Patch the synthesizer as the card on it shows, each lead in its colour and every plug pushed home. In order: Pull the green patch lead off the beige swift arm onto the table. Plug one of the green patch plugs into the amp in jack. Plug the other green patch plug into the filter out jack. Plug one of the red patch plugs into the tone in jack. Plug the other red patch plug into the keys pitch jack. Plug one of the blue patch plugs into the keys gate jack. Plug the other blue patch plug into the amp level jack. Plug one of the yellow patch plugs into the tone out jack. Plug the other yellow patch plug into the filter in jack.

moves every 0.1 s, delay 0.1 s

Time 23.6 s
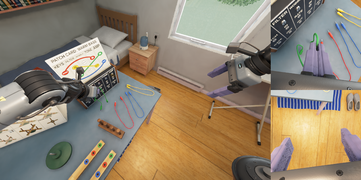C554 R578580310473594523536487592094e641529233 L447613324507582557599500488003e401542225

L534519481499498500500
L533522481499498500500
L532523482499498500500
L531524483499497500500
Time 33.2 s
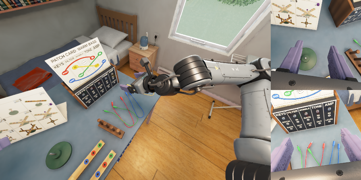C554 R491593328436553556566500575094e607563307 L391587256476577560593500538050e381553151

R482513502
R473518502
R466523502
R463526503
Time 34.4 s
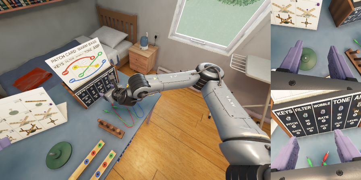C554 R456618331436553555565500576070e573575317 L391587256476577560593500538050e381553151

hold
hold
R501505500500499500500
R502511500499497500476
R505521499499494499500
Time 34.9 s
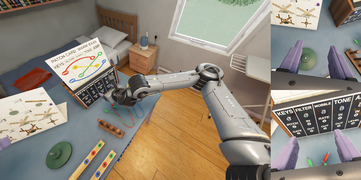C554 R455619331435553555565500576070e574576317 L391587256476577560593500538050e381553151

R507530500500491499500
R507539499499488499500
R508543498499486498500
R509545498499485498500
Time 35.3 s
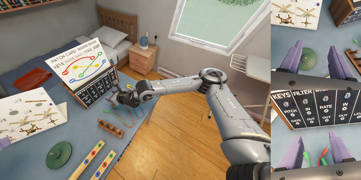C554 R458632331430555545554500584046e582582316 L391587256476577560593500538050e381553151

R509544499499485499500e515512495
R509540500499488499500
R508534500500492499500
R505524499500495500500
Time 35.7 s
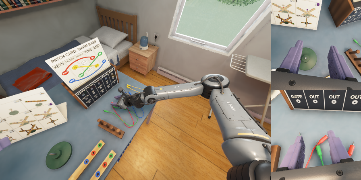C554 R462651330423557529535500593046e588588314 L391587256476577560593500538050e381553151

R503514499500497500500
R502506501 L500500500
R501502500
hold
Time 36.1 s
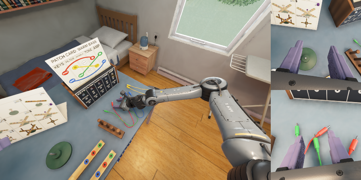C554 R464659330422558525530500595046e589591313 L391587256476577560593500538050e381553151

hold
R498502499499498500476
R496506499499496500500
R493514499500495500500
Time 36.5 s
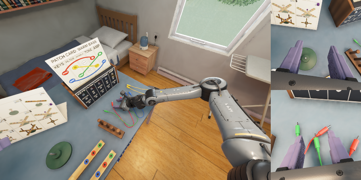C554 R463659330422558523528501596046e589591313 L391587256476577560593500538050e381554151

R491520499500495500500
R492521500500497500500
R495520501
R497516500
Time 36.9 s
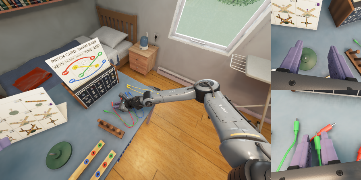C554 R460668330421558518523501597022e584595313 L391587256476577560593500538050e381553151

R498510500
R499505501
R500504501
hold
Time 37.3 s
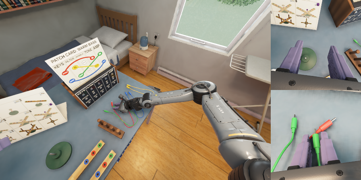C554 R459671329420558518523501597022e583597312 L391587256476577560593500538050e380554151

hold
R500502501
R499501501500500499478
hold
hold
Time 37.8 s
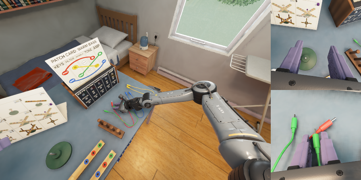C554 R459671329421558518523500597022e583597312 L391587256476577560593500538050e381554151

hold
hold
hold
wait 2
R500494500
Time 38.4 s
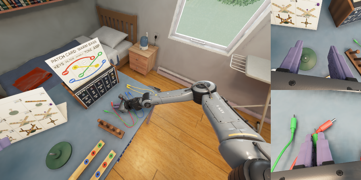C554 R459671330421558519523500597011e582597312 L391587256476577560593500538050e381554151

R502487502500501500500
R504479514500504499500
R505474527499508498500
R505474539498511497500e499481505
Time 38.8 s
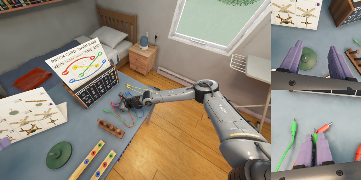C554 R460666332422558521526500597010e584594313 L391587256476577559593500538050e381553151

R506477547498514497500e494482505
R506479550498516497500
R505480550499516496500
R503482551499515496500
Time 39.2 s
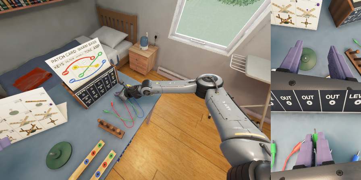C554 R462655352430562534545502589010e582587315 L391587256476577560593500538050e381553151

R501484550499513497500
R498491542499510497500
R495495533499507498500
R492499521
